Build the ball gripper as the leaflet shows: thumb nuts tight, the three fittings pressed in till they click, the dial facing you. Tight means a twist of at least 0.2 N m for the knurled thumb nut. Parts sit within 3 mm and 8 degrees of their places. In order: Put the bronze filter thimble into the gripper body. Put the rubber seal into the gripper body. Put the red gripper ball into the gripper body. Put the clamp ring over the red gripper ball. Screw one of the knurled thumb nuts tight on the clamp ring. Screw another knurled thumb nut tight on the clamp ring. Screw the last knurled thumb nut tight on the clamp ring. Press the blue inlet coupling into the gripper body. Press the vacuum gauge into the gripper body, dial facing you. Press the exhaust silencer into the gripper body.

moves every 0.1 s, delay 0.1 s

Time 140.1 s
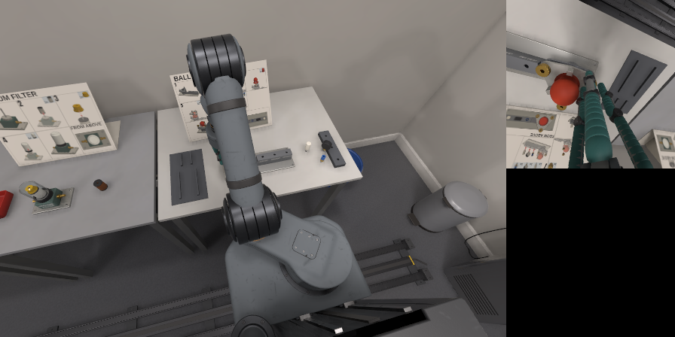C559 R471686366500600500493500400030e482563336

R498495499500442500500
R498497498500442500500
R499499499500443500500
R500500500500443500500
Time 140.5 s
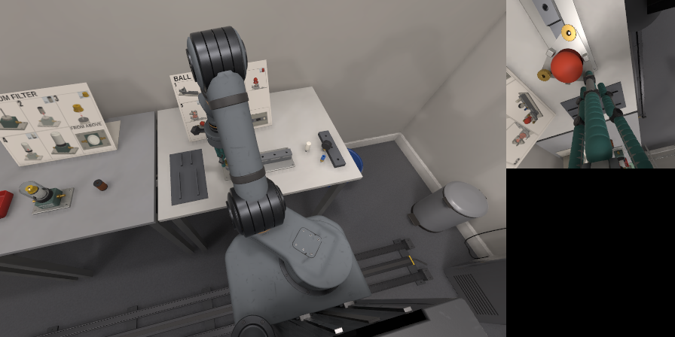C559 R471684366500600501573500431030e482560336

R500501500499443500500
R500500500499443500500
R500500500500443500500
R500500500500442500500
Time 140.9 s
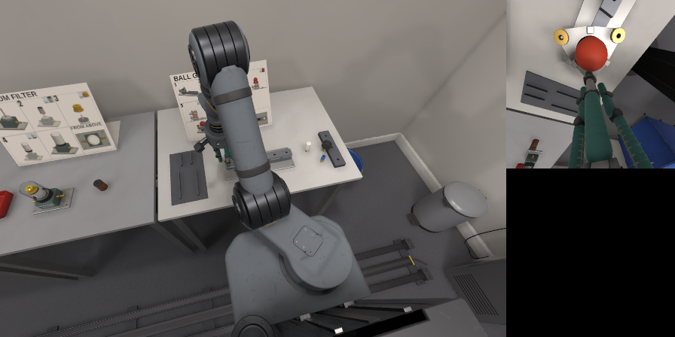C559 R471684366500600500599500511030e484560338

R500500500500443500500
R500500500500443500500
R500500500500442500500
R500500500500443500500
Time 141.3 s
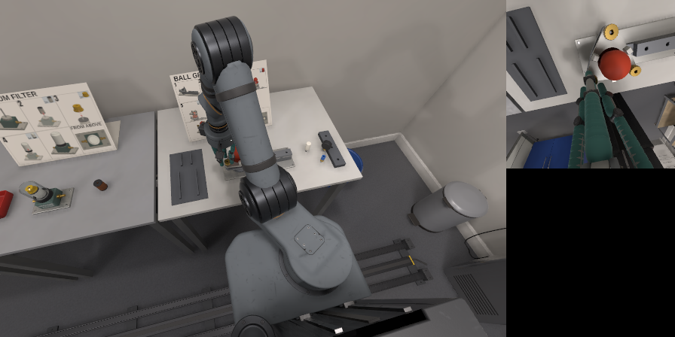C559 R471684366500600501555500584030e485559340

R500500500499443500500
R500500500499442499500
R500500500500443500500
R501500501500443500500
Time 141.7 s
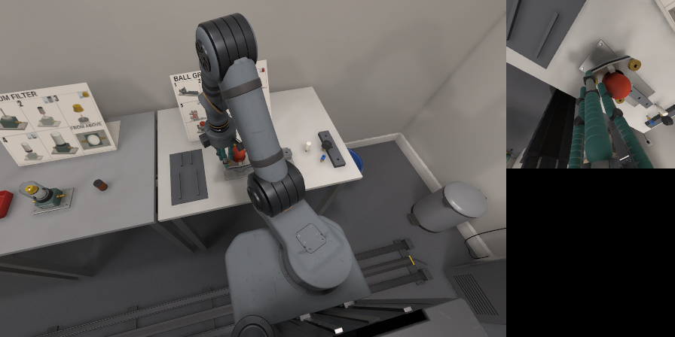C559 R471684366500600500471500596030e487559341

R502502502500442500500
R502505502500442500500
R501506501500443500500e499504504
R500506501500443500500
